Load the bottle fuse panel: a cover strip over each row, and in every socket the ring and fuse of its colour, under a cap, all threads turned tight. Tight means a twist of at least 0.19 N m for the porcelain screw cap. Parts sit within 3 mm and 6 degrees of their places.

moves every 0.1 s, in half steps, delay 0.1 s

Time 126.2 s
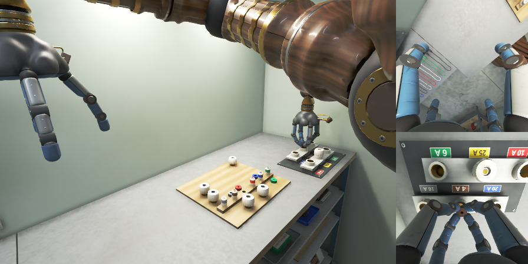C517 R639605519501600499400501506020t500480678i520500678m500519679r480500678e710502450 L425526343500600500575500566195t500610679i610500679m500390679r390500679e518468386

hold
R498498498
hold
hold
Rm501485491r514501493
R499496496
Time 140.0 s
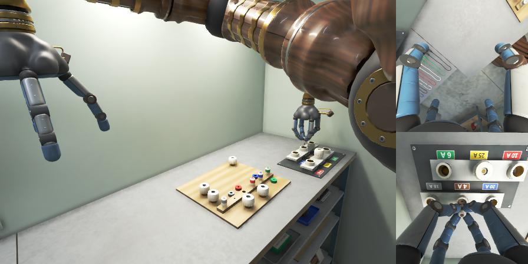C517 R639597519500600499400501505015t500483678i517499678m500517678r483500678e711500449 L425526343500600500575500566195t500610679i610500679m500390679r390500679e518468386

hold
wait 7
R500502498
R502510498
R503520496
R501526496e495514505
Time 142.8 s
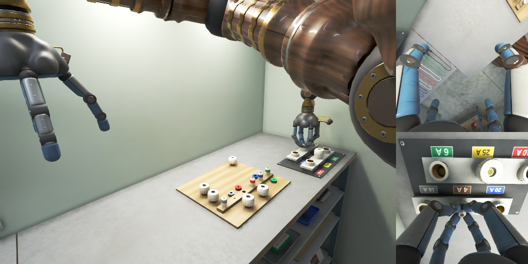C517 R639607519500600499400500505018t500481678i519499678m500519678r481499678e711506449 L425526343500600500575500566195t500610679i610500679m500390679r390500679e518468386

Rt500498499i502500499m500502499r498500499
Rt500494500i506500500m500506500r494500500
Ri506500501m500506501
Rt500496501r495500501
Rt500498501m500503501
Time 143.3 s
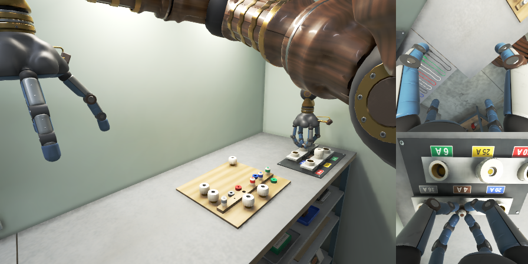C517 R639608519500600499400500505030t500475678i525499678m500525678r476499678e711506449 L425526343500600500575500566195t500610679i610500679m500390679r390500679e518468386

Ri501501501
hold
hold
hold
R500488498
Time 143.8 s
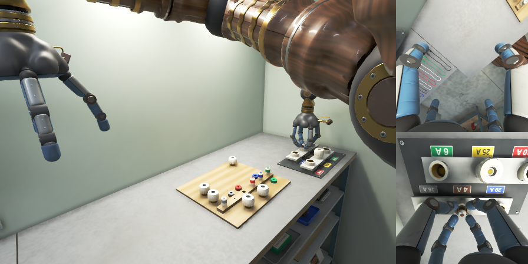C517 R639608519500600499400501505033t500474679i526500679m500526679r474499678e711506449 L425526343500600500575500566195t500610679i610500679m500390679r390500679e518468386

R501478496t500497500i503500499m500503500r497501500
R497466493t500491500i509500499m500509500r491501500
R490462490502498500500t500489500i511500500m500511500r489500501e495476503
R471472480500492500500
R453486469500486500500
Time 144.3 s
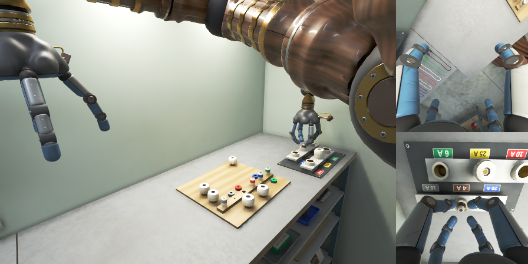C517 R638601518501600500400501504051t500464679i535500678m500535678r465500679e711501449 L426526343500600500575500566195t500610679i610500679m500390679r390500679e518468386

R431494456500480500500r498500500
R413496443500476500500e464496528
R401498432500472500500e455494534
R396498429500470500500e448504537
R394498429500470500500e437508541
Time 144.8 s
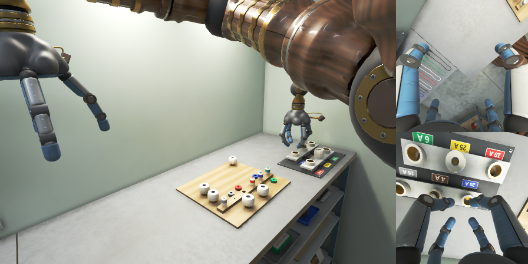C517 R615600504501600500402501482056t500462679i537500679m500538679r462500679e701500456 L425526343500600500575500566195t500610679i610500679m500390679r390500679e518468386

R394498429498470502500e435508541
R393496431498470502500e425508543
R393498431500470502500e419508541
R394500427500470500500
R394498429500470500500
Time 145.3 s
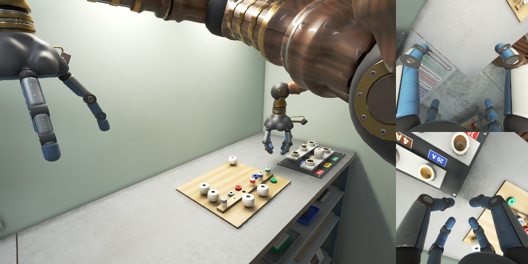C517 R585600485501600500411501454056t500462679i537500679m500538679r462500679e681501468 L425526343500600500575500566195t500610679i610500679m500390679r390500679e519468386

R392498428500470502500e402512534
R394500429500470502500e399510529
R394498429500470500500e389514526
R394498429498470500500e386516521
R394496429500470502500e384510512
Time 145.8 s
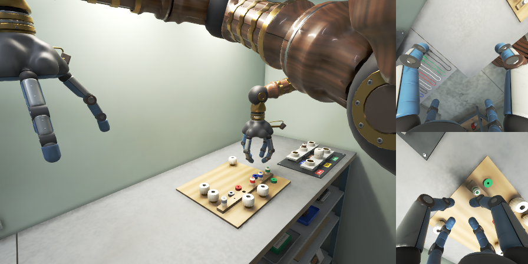C517 R555600466501600500428501431056t500462679i537500679m500538679r462500679e652504475 L425526343500600500575500566195t500610679i610500679m500390679r390500679e519468386

R394500429500470502500e382516508
R394498429500470502500e382514500
R394496429500470502500e381510493
R396498429500470502500e383512486
R399498432500472502500e386516480 Le496506501
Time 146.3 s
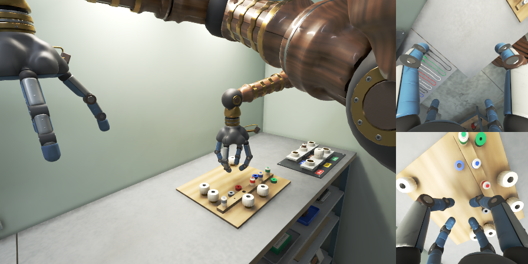C517 R525600448501600500451500413056t500462679i537500679m500538679r462500679e619506475 L425526343500600500575500566195t500610679i610500679m500390679r390500679e519468386

R410498440500472502500e401512477
R422500448502472502500
R439498458502476502500
R453498467500480502500
R470506478500486502500
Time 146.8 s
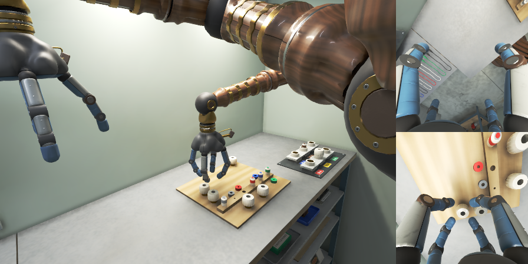C517 R503600434501600500475500403056t500462679i537500679m500538679r462500679e597509469 L425526343500600500575500566195t500610679i610500679m500390679r390500679e519469386

R484510487500492500500
R493506495
hold
hold
hold
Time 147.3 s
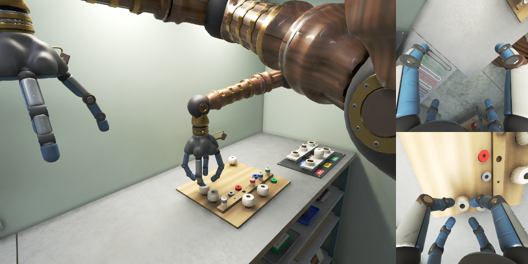C517 R500602432501600500480500402056t500462679i537500679m500538679r462500679e595510468 L425526343500600500575500566195t500610679i610500679m500390679r390500679e519469386

hold
hold
R504500499
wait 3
R500506500
R500514500
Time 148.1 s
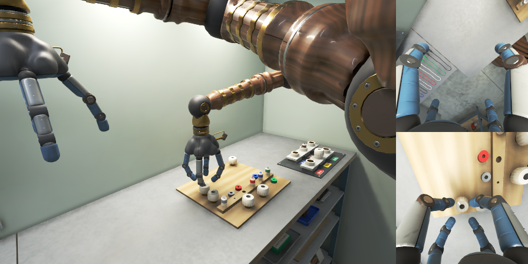C517 R500603432501600500480500402056t500462679i537500679m500538679r462500679e595511468 L425526343500600500575500566195t500610679i610500679m500390679r390500679e519469386

R502526498
R502534498
R503532496
R502526498
R500516498
